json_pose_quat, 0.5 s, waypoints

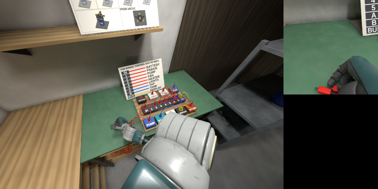R 437 -183 816, 52 38 -77, 59 -81 0, 13, tips 15 27 124, 15 66 125, 6 43 74, -10 40 66, -21 39 59. Base. Head -54 49. Camera 97 -65 1521, 39 -53 -76, -80 -59 0
{"arm": {"position": [0.437, -0.183, 0.816], "rotation": [0.105, -0.894, -0.292, -0.323], "gripper": 0.013, "thumb": [0.015, 0.027, 0.124], "index": [0.015, 0.066, 0.125], "middle": [0.006, 0.043, 0.074], "ring": [-0.010, 0.040, 0.066], "little": [-0.021, 0.039, 0.059]}, "base": [0.000, 0.000, 0.000], "head": [-0.935, 0.856]}

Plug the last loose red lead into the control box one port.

{"arm": {"position": [0.439, -0.183, 0.815], "thumb": [0.014, 0.026, 0.124], "middle": [0.006, 0.043, 0.075], "ring": [-0.010, 0.041, 0.065]}}
